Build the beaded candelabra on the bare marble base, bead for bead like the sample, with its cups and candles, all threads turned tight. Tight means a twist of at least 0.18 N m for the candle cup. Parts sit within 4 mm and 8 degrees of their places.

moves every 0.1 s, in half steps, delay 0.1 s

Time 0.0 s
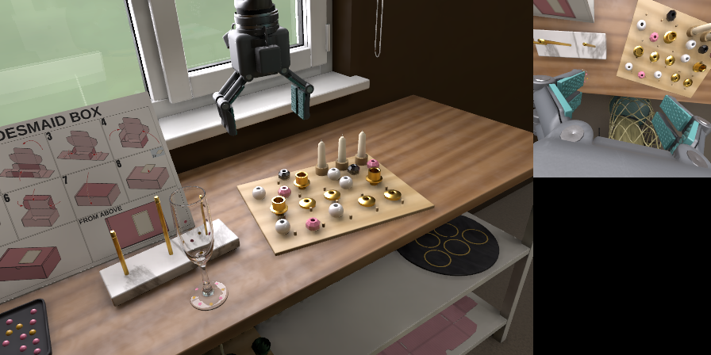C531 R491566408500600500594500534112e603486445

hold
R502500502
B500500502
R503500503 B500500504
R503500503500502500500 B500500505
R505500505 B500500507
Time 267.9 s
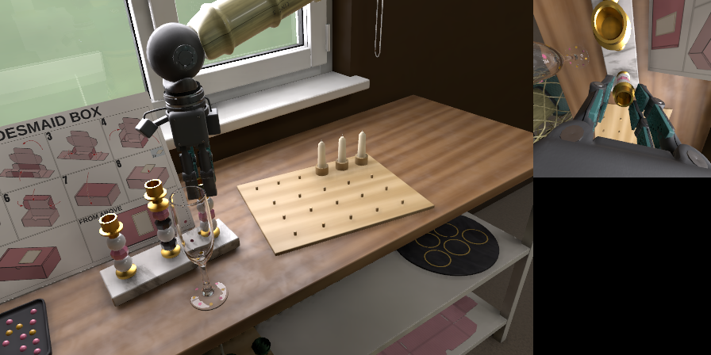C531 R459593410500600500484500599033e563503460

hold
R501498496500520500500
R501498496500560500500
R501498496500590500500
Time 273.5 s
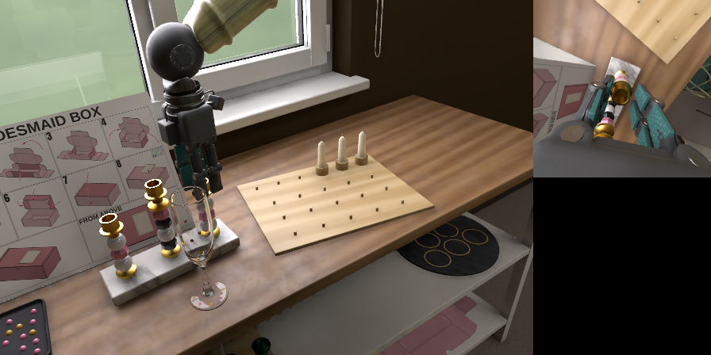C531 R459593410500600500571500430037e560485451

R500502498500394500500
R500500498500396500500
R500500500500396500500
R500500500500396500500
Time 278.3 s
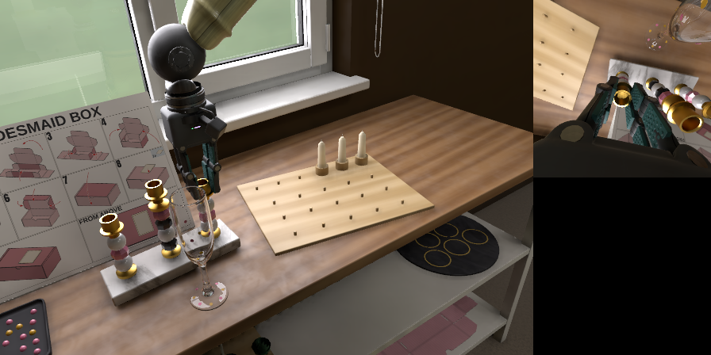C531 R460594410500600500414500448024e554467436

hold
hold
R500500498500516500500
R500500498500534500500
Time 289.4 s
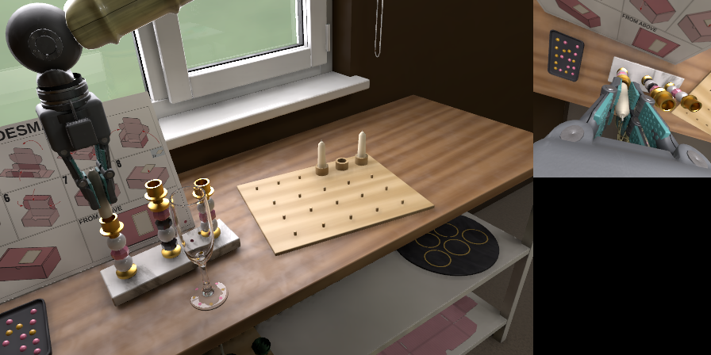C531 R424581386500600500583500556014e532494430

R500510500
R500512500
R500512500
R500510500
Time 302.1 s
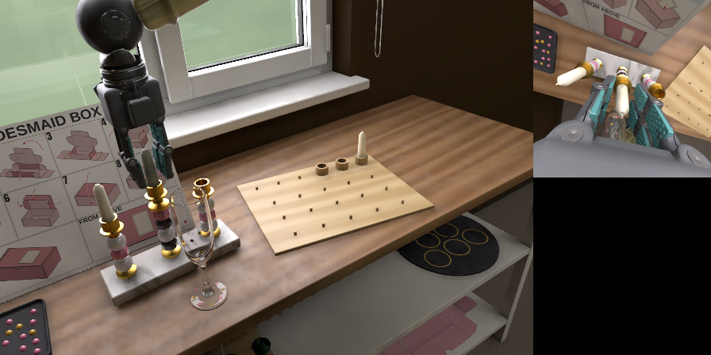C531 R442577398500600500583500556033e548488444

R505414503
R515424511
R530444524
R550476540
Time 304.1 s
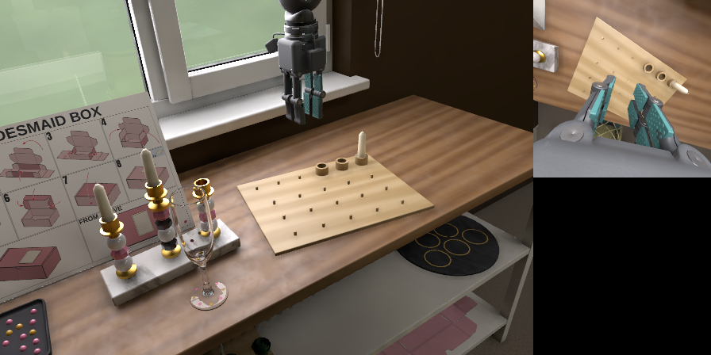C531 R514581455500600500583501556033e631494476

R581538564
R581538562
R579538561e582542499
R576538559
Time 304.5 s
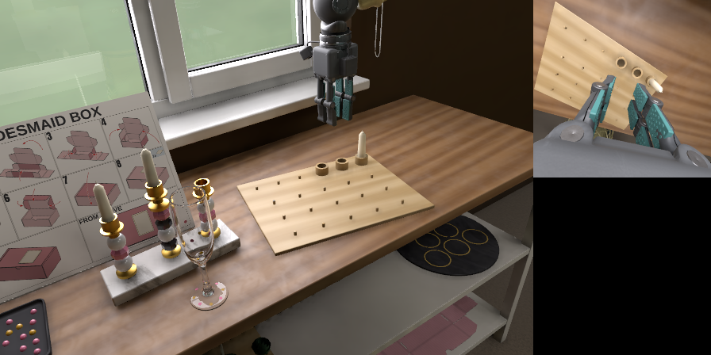C531 R530589467500600500583501556033e645500476

R569538553
R547534537
R527528521
R510514508
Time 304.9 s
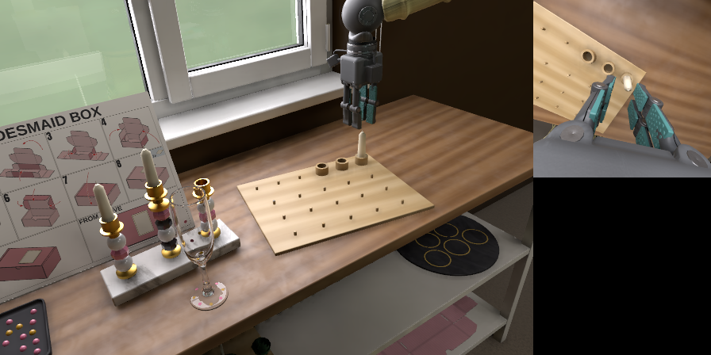C531 R545598479500600500583501556033e661509475

R502504502
hold
hold
hold
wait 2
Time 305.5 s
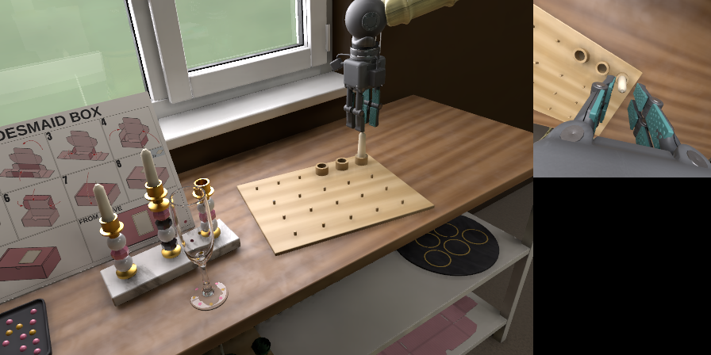C531 R546599480500600500583500556033e661509475

R500498498
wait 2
R500522498
R502546498
R502560498
R500560498
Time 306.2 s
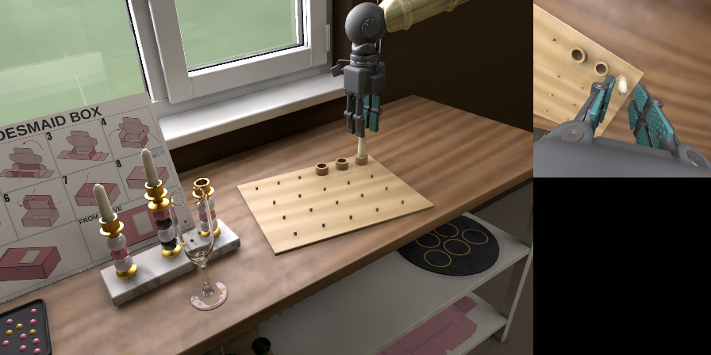C531 R546605479500600500583500556033e660510476

R500552498
R500538498
R500518500
hold
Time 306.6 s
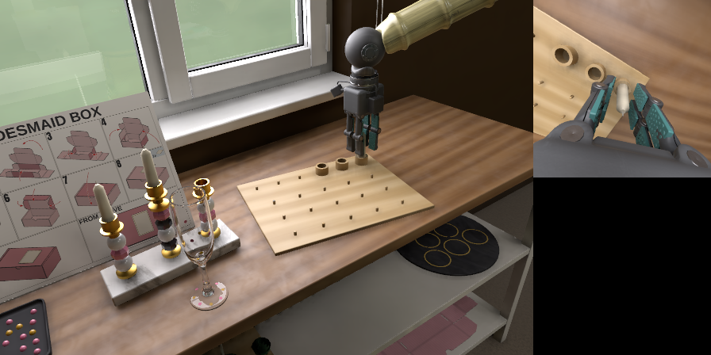C531 R546617479500600500583500556033e657513477

R500500498
R500500498500498500474
hold
R500498498
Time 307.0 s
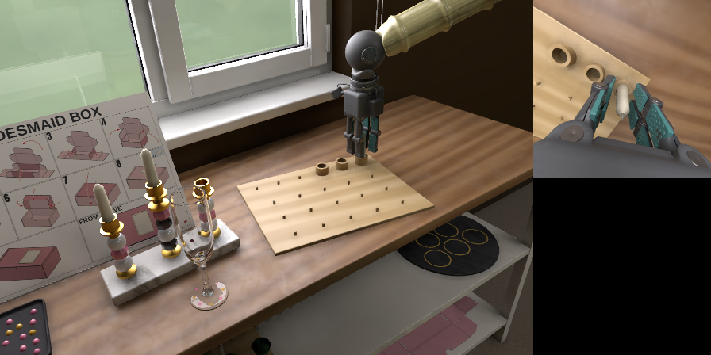C531 R546617480500600500582500557028e657513477

hold
hold
hold
R500478500
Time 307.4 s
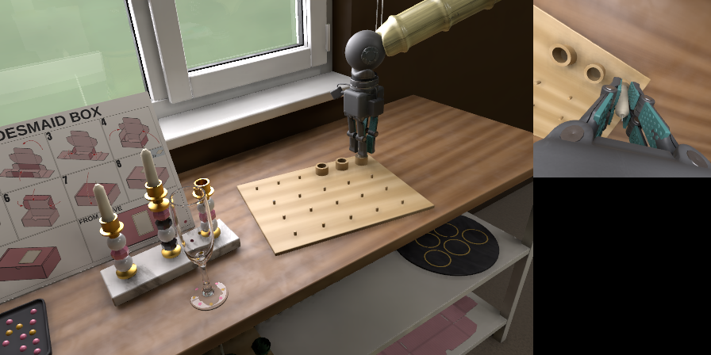C531 R546617479500600500582500557013e657513477

R498456498
R485446489e500488498
R471446478
R450456460
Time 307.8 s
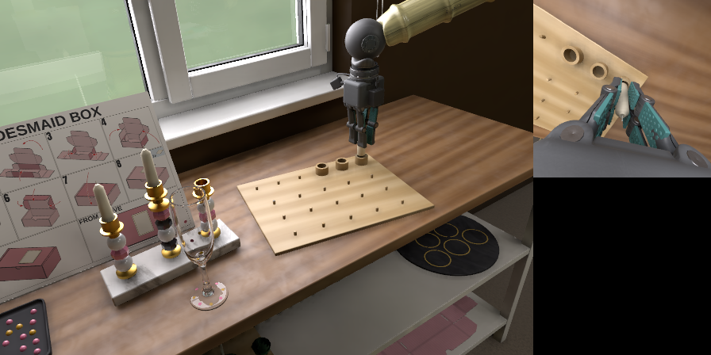C531 R545609479500600500582500557013e658511476

R433462445
R423466437
R420468435
R420470435
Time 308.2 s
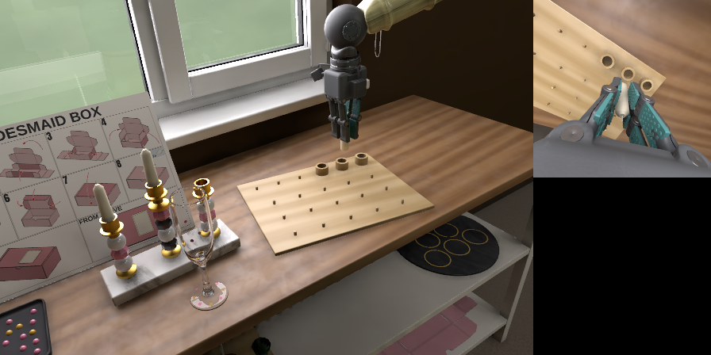C531 R532601468501600500582499557013e645504477

R421470437e420478499
R421470437
R423470437
R421470437
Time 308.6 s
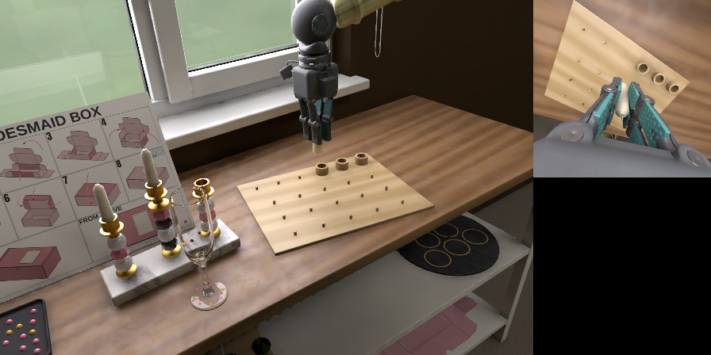C531 R514594454501600500582500557013e625498477

R420470435
R420470435
R423470437
R422470435
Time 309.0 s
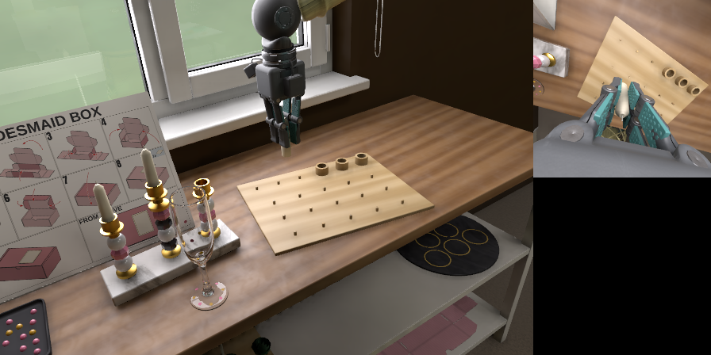C531 R497587440501600500582499557013e606492473

R421470437
R421470437
R421470437
R423470437
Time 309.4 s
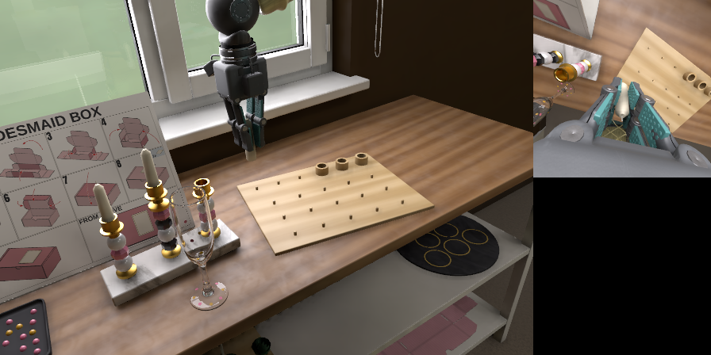C531 R477580425501600500582499557013e582487464

R425474438
R435488447
R450504460
R470520476
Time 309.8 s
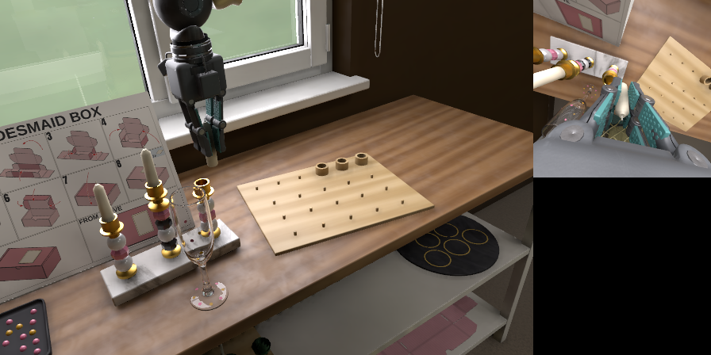C531 R464576414501600500582499557013e570486458

R487528488
R495520497
hold
hold
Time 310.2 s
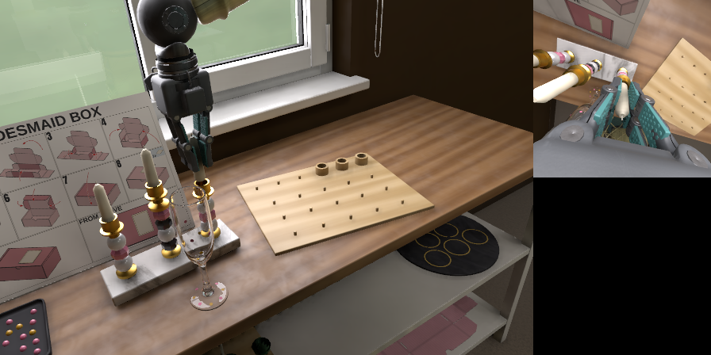C531 R459581410500600500582500557013e564489456

hold
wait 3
R502500500
hold
hold
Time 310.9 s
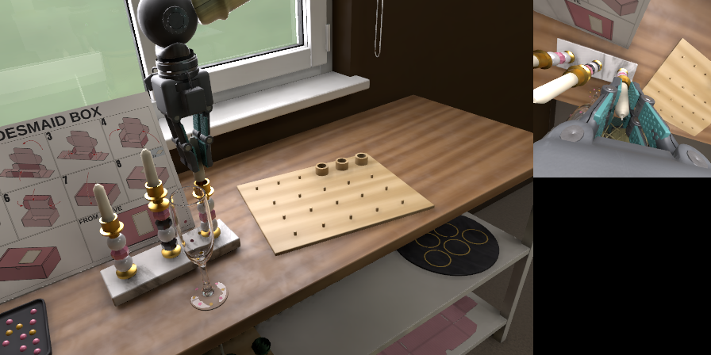C531 R459581410500600500582500557013e564489456

hold
R500502500
R502506498
R503510497
R502510498
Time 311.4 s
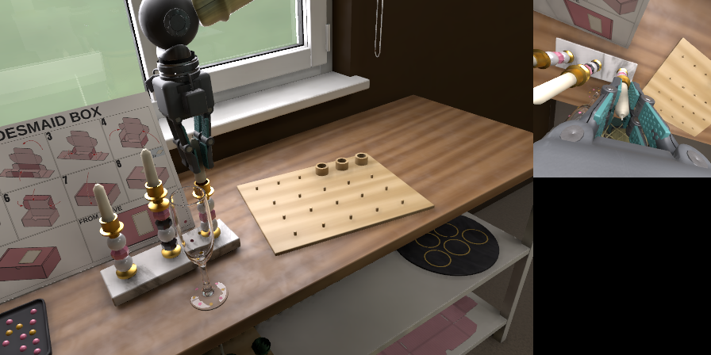C531 R460582410500600500582500557013e564489456

R500510498
R500510498
R500512500
R500512500
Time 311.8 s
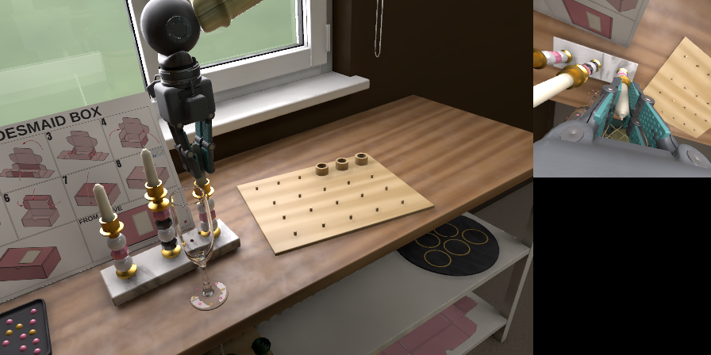C531 R460584410500600500582500557013e564490456

R500510498
R500510498
R500510500
R500508500
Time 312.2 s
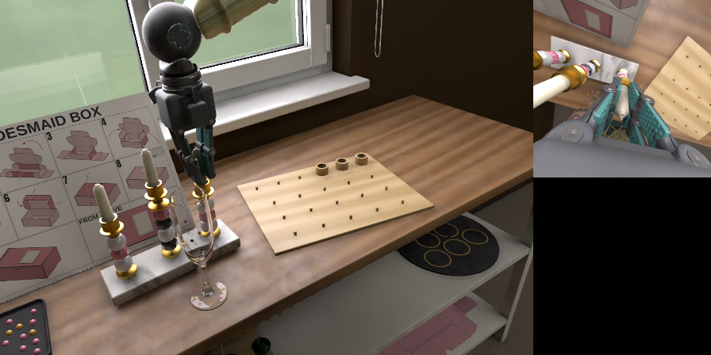C531 R460587410500600500582500557013e563491456

hold
hold
R500500500
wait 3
R500500500500500500519
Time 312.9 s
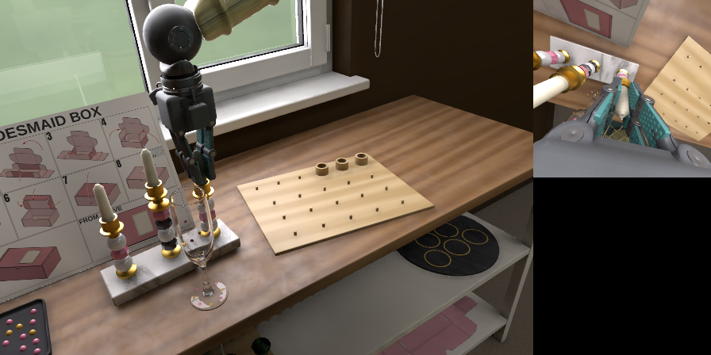C531 R460587410500600500582500557013e563492457

hold
hold
hold
hold
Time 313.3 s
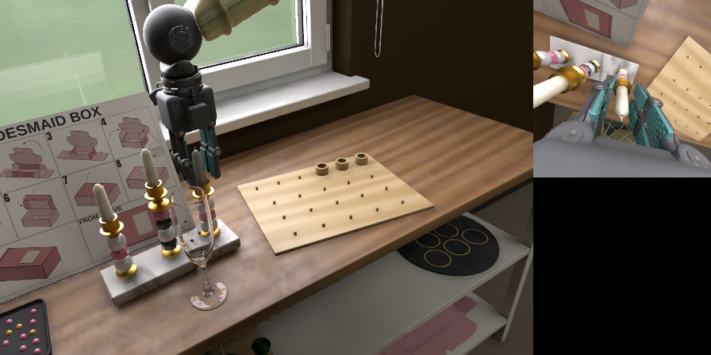C531 R460587410500600500582500557033e563492457

hold
R500480498
R500456498
R500432500
R502418500
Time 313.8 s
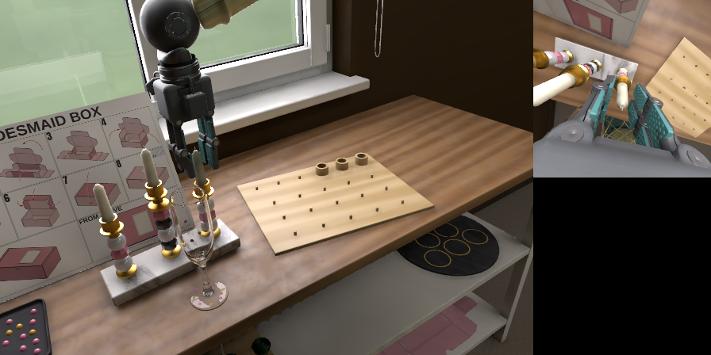C531 R460581410500600500582500557033e564489456

R500412500
R500418498
R498436498
R500458500
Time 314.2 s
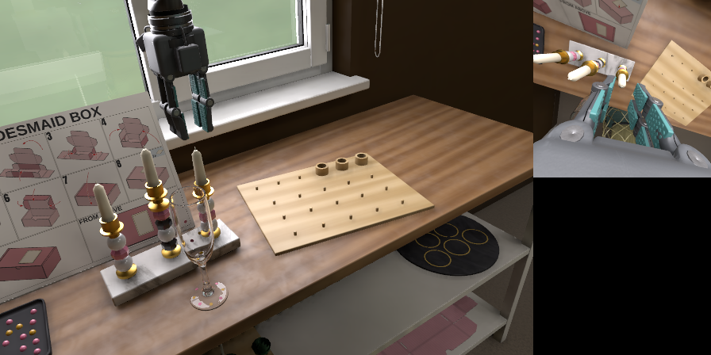C531 R460561410500600500582500557033e569480455

R500478500
hold
hold
hold
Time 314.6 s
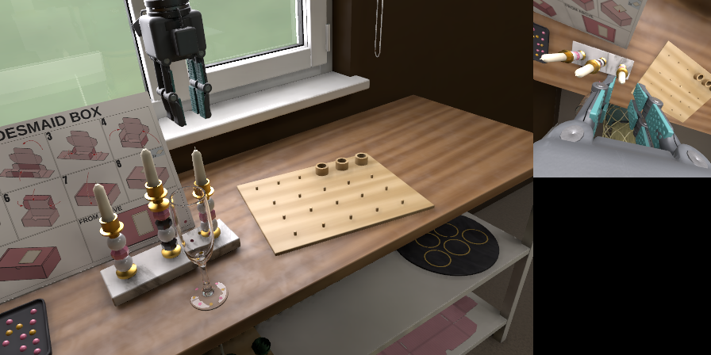C531 R460558410500600500582500557033e569479454

hold
hold
hold
hold
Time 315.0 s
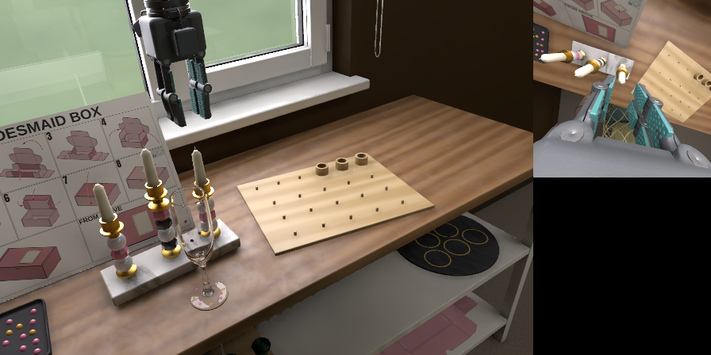C531 R460558410500600500582500557033e569479454

hold
hold
hold
hold
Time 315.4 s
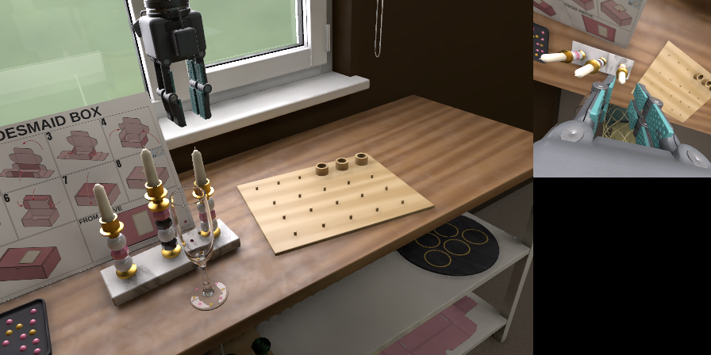C531 R460558410500600500582500557033e569479454

done
